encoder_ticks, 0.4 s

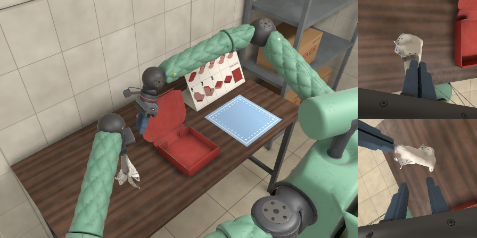R joints 114 14 -102 97 -56 55 5, 684 251 323, -8 47 -88, 93 -28 -24, 30. L joints 85 73 -67 122 97 -87 -148, 658 359 293, 22 -24 -94, -32 -93 16, 2. Torso joints 609. Base. Camera -81 777 1214, 53 -51 -68, -70 -72 0
3343,2202,890,3147,1412,2675,2100,30,3013,2873,1284,3435,3148,1061,369,2,609,0,0,2048

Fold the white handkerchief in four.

3343,2201,890,3147,1412,2675,2100,30,3013,2874,1284,3435,3148,1062,369,5,609,0,0,2048
